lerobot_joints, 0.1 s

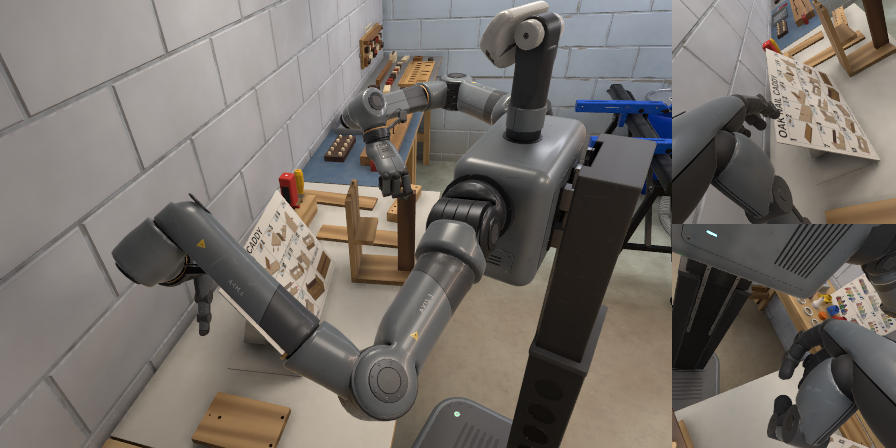R joints 75 52 -64 111 -56 83 107, 321 3 325, 2 0 -100, -82 57 -2, 7, tips 17 30 108, 25 63 109, 6 44 75, -13 40 67. L joints -9 71 42 104 109 -100 -42, 410 493 349, 0 -3 -100, -59 81 -2, 96, tips 17 27 115, 31 -121 114, 6 -122 115, -20 -122 112. Torso joints 758. Base. Camera -145 811 892, 52 -64 -57, -81 -58 -8
{"right_j1.pos": 75.5, "right_j2.pos": 52.1, "right_j3.pos": -63.7, "right_j4.pos": 110.9, "right_j5.pos": -55.7, "right_j6.pos": 82.9, "right_j7.pos": 107.0, "right_grip.pos": 7, "right_thumb_x.pos": 17.4, "right_thumb_y.pos": 29.7, "right_thumb_z.pos": 107.7, "right_index_x.pos": 25.4, "right_index_y.pos": 62.8, "right_index_z.pos": 108.6, "right_middle_x.pos": 5.6, "right_middle_y.pos": 43.8, "right_middle_z.pos": 74.9, "right_ring_x.pos": -13.1, "right_ring_y.pos": 40.2, "right_ring_z.pos": 66.8, "left_j1.pos": -9.0, "left_j2.pos": 70.9, "left_j3.pos": 42.3, "left_j4.pos": 103.9, "left_j5.pos": 108.6, "left_j6.pos": -100.3, "left_j7.pos": -42.4, "left_grip.pos": 100, "left_thumb_x.pos": 17.0, "left_thumb_y.pos": 27.4, "left_thumb_z.pos": 114.9, "left_index_x.pos": 30.8, "left_index_y.pos": -121.1, "left_index_z.pos": 113.9, "left_middle_x.pos": 5.6, "left_middle_y.pos": -121.6, "left_middle_z.pos": 115.1, "left_ring_x.pos": -19.6, "left_ring_y.pos": -122.1, "left_ring_z.pos": 111.6, "t1.pos": 758.4, "forward.pos": 0.0, "left.pos": 0.0, "turn_left.pos": 0.0}

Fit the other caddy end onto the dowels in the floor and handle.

{"right_j1.pos": 75.4, "right_j2.pos": 52.0, "right_j3.pos": -63.7, "right_j4.pos": 110.9, "right_j5.pos": -55.8, "right_j6.pos": 82.8, "right_j7.pos": 107.0, "right_grip.pos": 8, "right_thumb_x.pos": 18.0, "right_thumb_y.pos": 29.5, "right_thumb_z.pos": 107.5, "right_index_x.pos": 25.2, "right_index_y.pos": 62.6, "right_index_z.pos": 109.4, "right_middle_x.pos": 5.6, "right_middle_y.pos": 43.8, "right_middle_z.pos": 75.0, "right_ring_x.pos": -13.1, "right_ring_y.pos": 40.2, "right_ring_z.pos": 66.9, "left_j1.pos": -10.5, "left_j2.pos": 67.3, "left_j3.pos": 39.1, "left_j4.pos": 102.3, "left_j5.pos": 106.2, "left_j6.pos": -99.5, "left_j7.pos": -49.9, "left_grip.pos": 100, "left_thumb_x.pos": 16.9, "left_thumb_y.pos": 29.0, "left_thumb_z.pos": 114.1, "left_index_x.pos": 30.8, "left_index_y.pos": -121.9, "left_index_z.pos": 113.7, "left_middle_x.pos": 5.6, "left_middle_y.pos": -121.5, "left_middle_z.pos": 115.2, "left_ring_x.pos": -20.0, "left_ring_y.pos": -122.0, "left_ring_z.pos": 111.2, "t1.pos": 759.3, "forward.pos": 0.2, "left.pos": 0.0, "turn_left.pos": 0.0}
